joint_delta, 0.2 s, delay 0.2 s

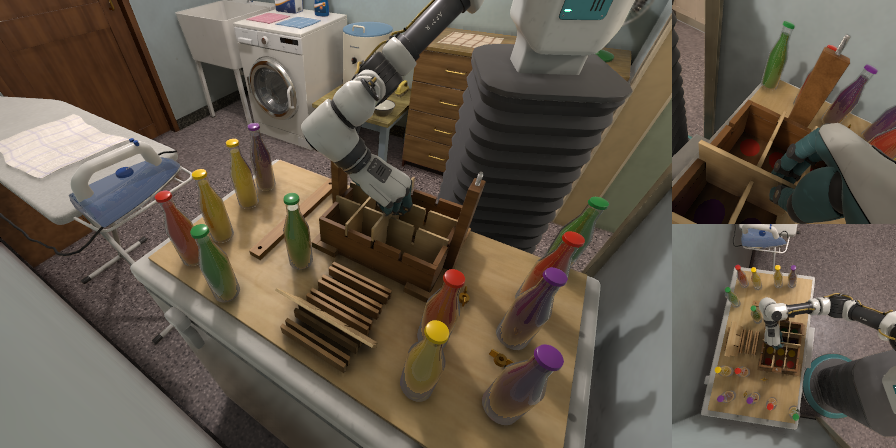R joints 16 43 92 87 -100 -50, 396 -337 970, -25 15 -96, 38 92 5, 0, tips 15 40 124, 24 54 125, 7 54 126, -10 43 56, -22 42 51. Torso joints 448. Base. Camera 922 -351 1425, -70 -15 -70, -18 98 -3

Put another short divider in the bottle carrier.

R502486505483496506500t504541476i495479489m497477486r500499500l501499501 B500500500
